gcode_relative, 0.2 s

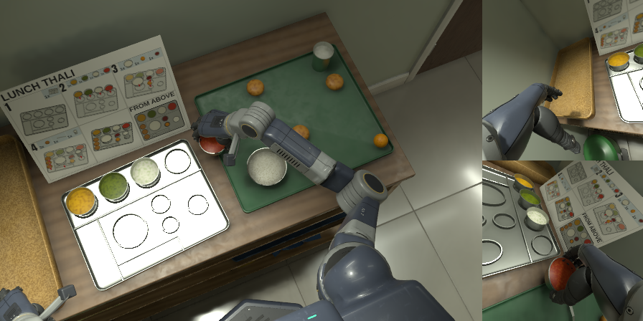R 569 -258 72, 0 0 -100, 88 47 0, 65, tips 15 8 124, 21 88 125, 4 88 125, -13 83 121, -28 85 109. L 470 309 200, 0 0 -100, -97 -24 0, 96, tips 15 12 123, 21 -106 124, 4 -106 125, -13 -107 122, -28 -104 102. Base. Camera 121 19 1369, 26 -22 -94, -64 -77 0

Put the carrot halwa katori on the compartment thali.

T1 G91 G1 X18.2 Y44.6 Z-2.4 A-0.4 B0.0 C0.9 S49.8
T1 M100 (thumb) -1.7 0.1 0.0
